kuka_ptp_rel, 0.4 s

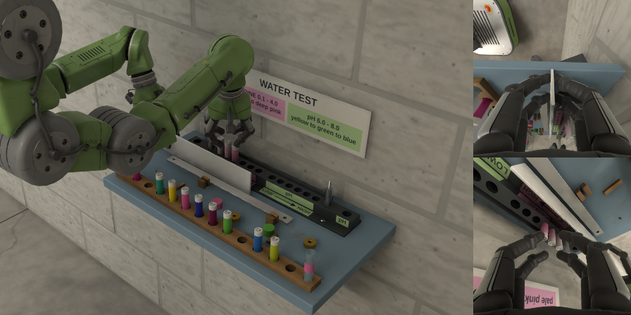R joints -5 3 50 53 159 108 16, 613 -94 97, 25 25 -93, -72 70 0, 21, tips 19 -19 146, 18 19 147, -18 15 145, -18 -14 145. L joints -2 16 25 55 163 116 -35, 577 87 25, 0 -37 -93, 100 0 0, 0, tips 18 6 146, 18 -7 146, -18 -7 146, -18 6 146. Torso joints 791. Base. Camera -230 -861 770, 63 56 -54, 66 -75 1

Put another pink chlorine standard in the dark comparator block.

R: PTP_REL {A1 0.16, A2 -21.48, A3 7.25, A4 17.75, A5 -3.10, A6 3.07, A7 3.75}
R: GRIP(22.4)
R: SET_middle({middle_x 0.0, middle_y 1.2, middle_z -0.1})
R: SET_ring({ring_x 0.0, ring_y -1.1, ring_z -0.1})
L: PTP_REL {A1 0.02, A2 0.34, A3 -0.23, A4 -0.34, A5 0.12, A6 -0.22, A7 0.04}
